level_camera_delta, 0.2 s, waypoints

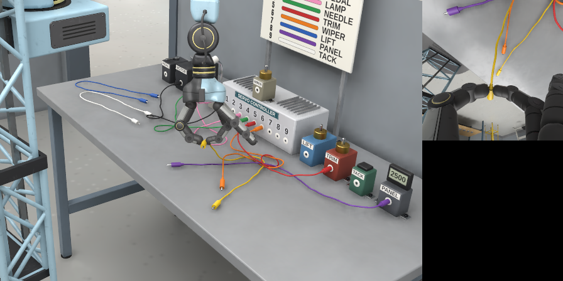R 18 713 1392, 6 96 -27, 99 -9 -9, 6, tips 0 -19 157, 30 122 160, 0 10 160, -30 126 155. Camera 866, 2 45 89, 100 -4 0

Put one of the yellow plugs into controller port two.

R512461536500475501494t500510495i500504496m500479486r500500500
